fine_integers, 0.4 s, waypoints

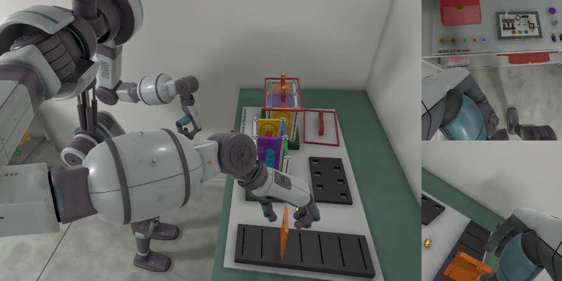R 667 -413 1037, 4 0 -100, 100 -3 4, 38, tips 22 28 153, 33 86 154, 9 88 154. L 235 135 776, -56 -51 -66, -69 -16 71, 0, tips 30 -55 100, 26 -60 154, 8 -54 93. Base. Camera 600 -828 1635, -17 74 -65, 98 16 -7
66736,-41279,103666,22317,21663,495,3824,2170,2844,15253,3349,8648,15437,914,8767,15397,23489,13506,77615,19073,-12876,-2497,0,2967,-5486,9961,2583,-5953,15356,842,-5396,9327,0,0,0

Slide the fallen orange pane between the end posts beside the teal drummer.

66794,-41287,103164,22318,21663,495,3825,2177,2870,15352,3348,8731,15509,914,8756,15468,23468,13514,77624,19073,-12876,-2497,0,2969,-5512,9931,2583,-5864,15358,840,-5388,9328,-2,11,1
